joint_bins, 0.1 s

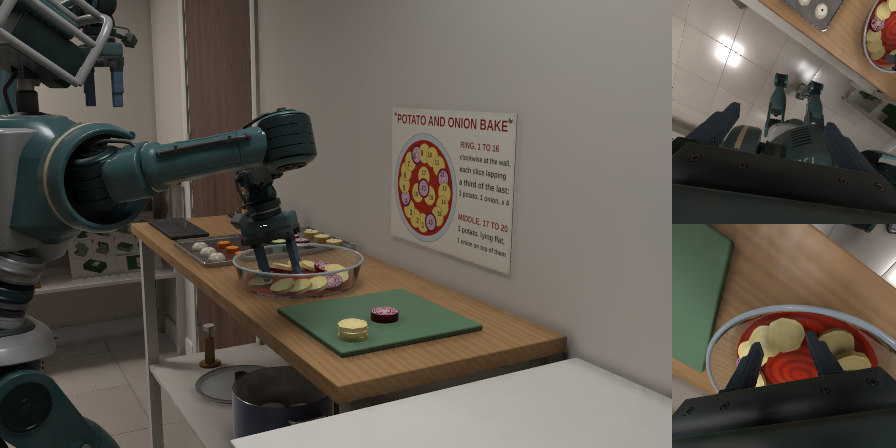R joints 110 51 -119 120 -98 80 42, 418 -246 45, 14 -20 -97, -43 87 -24, 57. L joints 157 39 -100 108 -31 105 -108, 252 142 389, 0 0 -100, 0 -100 0, 110. Torso joints 376. Base. Camera -504 -1318 420, 70 69 -19, 70 -71 0

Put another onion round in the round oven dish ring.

138 137 129 128 137 133 118 151 128 128 128 128 128 128 128 255 128 128 128 128
